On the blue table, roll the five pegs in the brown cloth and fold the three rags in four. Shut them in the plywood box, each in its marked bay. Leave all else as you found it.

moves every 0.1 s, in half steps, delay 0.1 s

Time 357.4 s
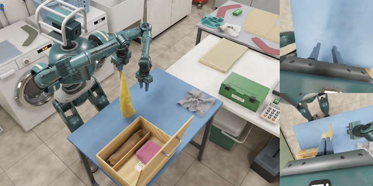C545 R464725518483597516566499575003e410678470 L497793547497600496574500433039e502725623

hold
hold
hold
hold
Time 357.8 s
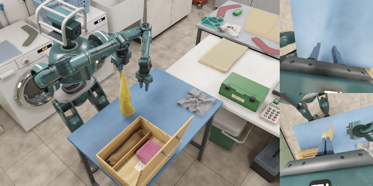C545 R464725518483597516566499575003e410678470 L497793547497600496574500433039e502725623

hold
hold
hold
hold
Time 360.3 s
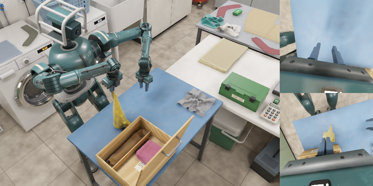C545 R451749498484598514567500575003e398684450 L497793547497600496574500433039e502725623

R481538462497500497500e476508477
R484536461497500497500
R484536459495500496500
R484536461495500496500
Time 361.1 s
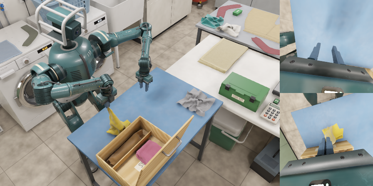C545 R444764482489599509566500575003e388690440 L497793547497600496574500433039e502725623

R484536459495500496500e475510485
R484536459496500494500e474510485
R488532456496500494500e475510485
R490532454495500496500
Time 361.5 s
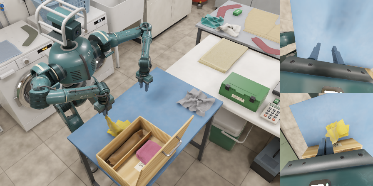C545 R441772473492599507566500575003e383693436 L497793547497600496574500433039e502725623

R489532452495500496500
R491530452496500494500
R491530452496500494500
R491530452495500496500
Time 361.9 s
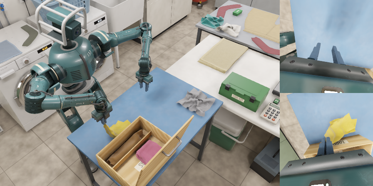C545 R439778463496600504566500575003e378696433 L497793547497600496574500433039e502725623

R490528454495500496500
R491526457496500494500
R492520468
R496514480497500497500
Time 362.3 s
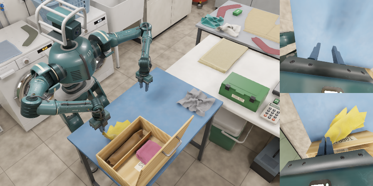C545 R437784454499600501566500575003e373700430 L497793547497600496574500433039e502725623

R499506489
hold
hold
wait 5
Re497508501 L493502489500498500500e505510491
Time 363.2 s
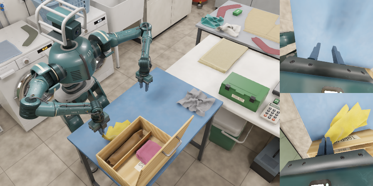C545 R437786452500600500566500575003e372701429 L497793547497600496574500433039e502725623

L484504478500496500500
L471504462501492498500
L462504449501490498500
L453510440503488499500
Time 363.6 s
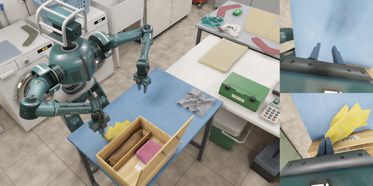C545 R437785452500600500566501575003e371702429 L493794542498600496577499436039e504726619

L452510435503486499500
L451510434503486499500e522500406
L451510434502486501500
L451508434502486501500
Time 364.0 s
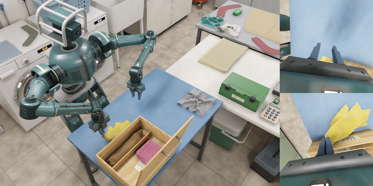C545 R437785452500600500566501575003e371702429 L483796528499600498583500444039e509727601

L452508435501486498500
L450510436501486498500
L450514436500486500500
L452520437500484500500e485510413
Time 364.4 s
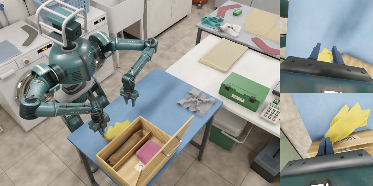C545 R437785452500600500566501575003e371702429 L473798515500600500588500453039e510729581

L451526439500484500500
L452530441500482500500
L452534443500482500500
L454534444499482502500
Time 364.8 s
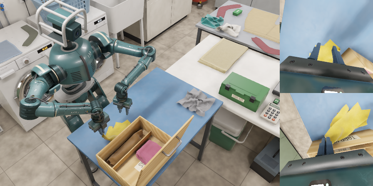C545 R437785452500600500566501575003e371702429 L463804502500600500593500464039e507732564

L459532448499484502500
L469524462500488500500
L479516476498492499500
L489506488
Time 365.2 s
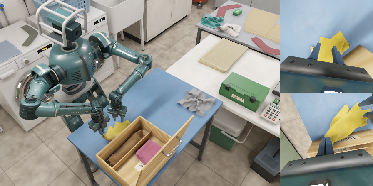C545 R437785452500600500566500575003e371702429 L456810493500600500596500474039e501738551

hold
hold
hold
L504508501499500496500
L506516502499500491500
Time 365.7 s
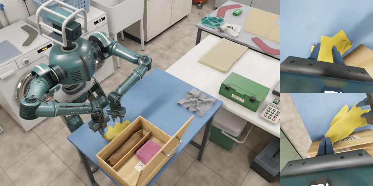C545 R437785452500600500566500575003e371702429 L455810492500600499597499475039e500739550

L507526504498500487500
L509530505497500484500
L505526504496502488500
L503518503
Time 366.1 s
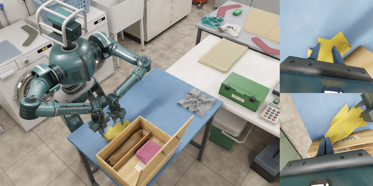C545 R437786452500600500566500575003e371702429 L457815493510599498596490475039e499740548

L502514501499500497500
L502512501
hold
L500504500
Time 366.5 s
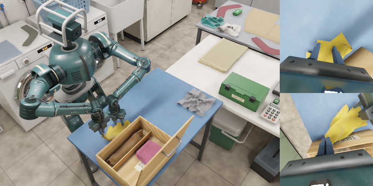C545 R437786452500600500566500575003e371702429 L457818493512599497596488474039e498741548

hold
hold
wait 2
L500502500
hold
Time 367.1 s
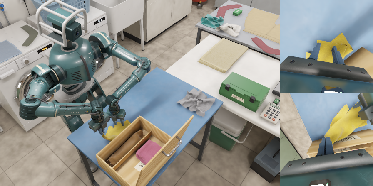C545 R437785452500600500566500575003e371702429 L457818493512599497596488474039e498742548

L500504500
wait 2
L497504501
L490504503
L484504505500500500503
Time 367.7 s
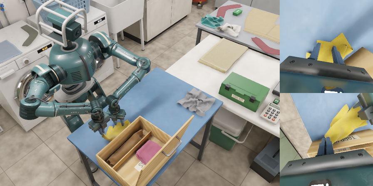C545 R437785452500600500566500575003e371702429 L457819493512599497596488474038e498742548

L482504504500500500503
L481504506
L481504506
L481504506
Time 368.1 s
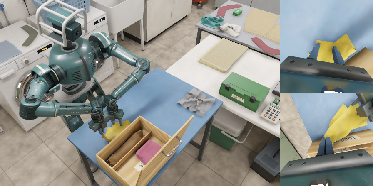C545 R437786452500600500566500575003e371702429 L453819494512599497596488475041e497742547

L483506507
L483506507
L483504507
L481504506
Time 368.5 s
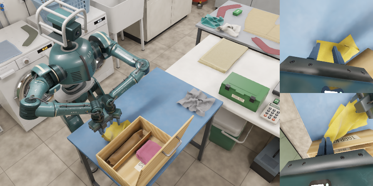C545 R437785452500600500566500575003e371702429 L450819494512599496596488475041e496743546

L481504506
L481506506
L484504505
L485504506
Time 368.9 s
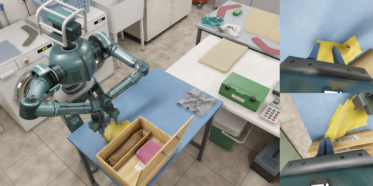C545 R437785452500600500566500575003e371702429 L446819495512599496596488475041e495744544

hold
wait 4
L500502500
L497502501
L497500501502500501500
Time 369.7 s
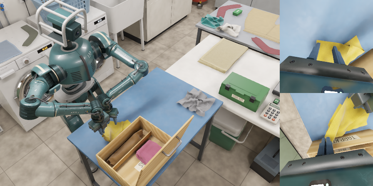C545 R437786452500600500566500575003e371702429 L445819496512599497596488475041e495744544

L497500501503500503500
L497500501502500507500
L497500501502500511500
L497502503504500512500
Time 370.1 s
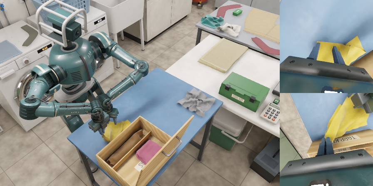C545 R437786452500600500566500575003e371702429 L444819496508600498596492474041e495745544

L497504501504500512500
L497504501503500510500
L497504501
L497504501501500503497
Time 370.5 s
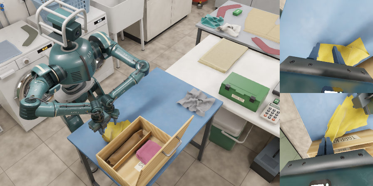C545 R437785452500600500566500575003e371702429 L444819496500600501597500474041e496746546

L500504500500500500508
L500502500
hold
hold
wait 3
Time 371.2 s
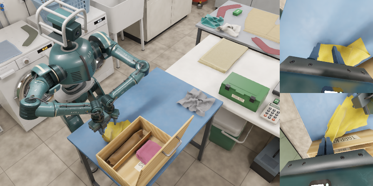C545 R437785452500600500566500575003e371702429 L444820496500600501597500474039e496746546

L500504500
L500506500
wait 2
L500508500
L502506501500500500497
hold
L504506499499500502493
L504506499
L504508499502500501497
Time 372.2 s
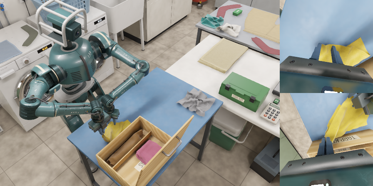C545 R437786452500600500566500575003e371702429 L444820496500600500597500474032e496746547

L504506499
L504506499500500500497
L506506500
L506508500500500500497
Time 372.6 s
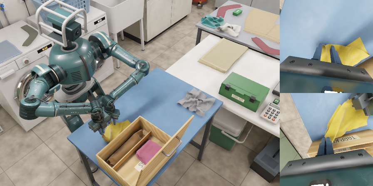C545 R437786452500600500566500575003e371702429 L444820496500600501597500474026e496746547

hold
L504506499502500501497
L506506500
L506506500500498500496
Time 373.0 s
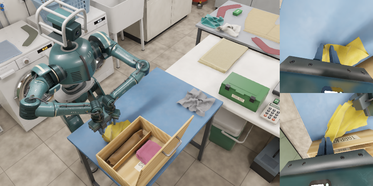C545 R437785452500600500566500575003e371702429 L445820496500600501597500474020e496746547

L506508500
L504506499500500500497
L506506500
L504508499500500500497
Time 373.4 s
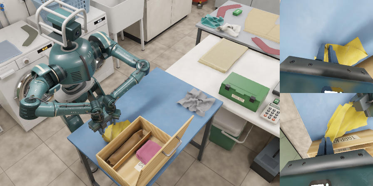C545 R437785452500600500566500575003e371702429 L446820496500600500597500474013e497746548

L506508500
L504506499502500501495
L506506500502500501495
hold
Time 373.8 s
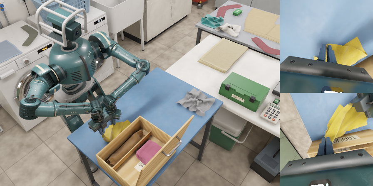C545 R437785452500600500566500575003e371702429 L447820495500600501597500474003e497746548

L504508499
hold
hold
L504506501
hold
hold
L502506501
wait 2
R499496502 L503498503
R498490506501502503500 L504488506500502500500
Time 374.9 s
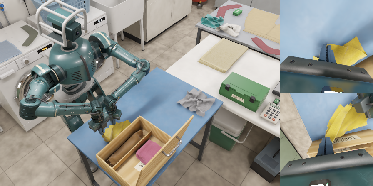C545 R437785452500600500566500575003e371702429 L447820495499600501597501474003e497746548

R495482509503502503500 L506468508502504501500
R492476512503500503500 L507452511503504503500
R489474515505500504500 L506442513503506503500
R490472518505500504500 L507440517503506503500
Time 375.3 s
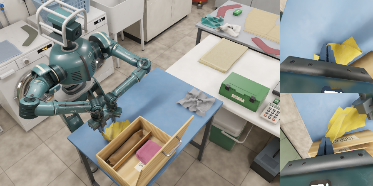C545 R436782454498600501567500574003e370701430 L448814497499600502596502472003e499743550

R491474520504500506500 L510444520502508505500
R492472525504500506500 L512444525504508506500
R493474527504500506500 L517448529504508506500
R495472528505500504500 L517448531502510505500
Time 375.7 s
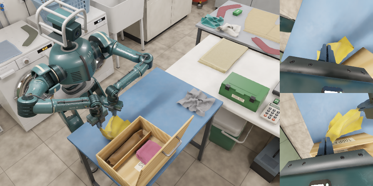C545 R434777458495600504567500574003e369699430 L450802501495600504594506467003e502737554

R494474530505500504500 L516450533502510505500e516468533
R495474528503500503500 L517450531505510504500
R495474528502500505500 L519448532505510504500
R497474528504500506500e508482509 L518448534504510506500
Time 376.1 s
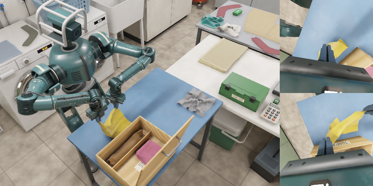C545 R432771464492599507567500574003e370696431 L453791508492599507592510461003e506731561

R497474528504500506500e506482508 L519448532502510505500
R495472528505500504500e504486508 L517448531502510505500
R496474530505500504500e508486509 L517450531502510505500
R499476534505500504500 L520454534504510506500
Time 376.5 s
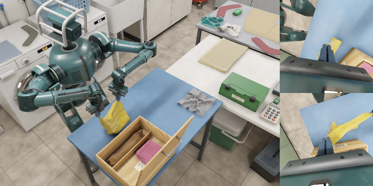C545 R431765470489599510567500574003e371693433 L457780514489599509588514455003e508726569

R504476537504500506500 L523458537504510506500
R507478541 L526460541502510505500
R511482542503500503500 L528462541502508505500
R512482544505500504500 L528464543502508505500
